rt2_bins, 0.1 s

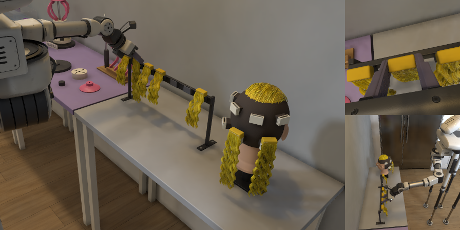R 821 457 233, 71 5 -71, 8 -100 0, 39. Base. Camera 92 -644 739, 56 66 -50, 78 -62 6

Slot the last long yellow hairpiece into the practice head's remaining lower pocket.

0 125 128 134 128 131 127 187 128 128 128
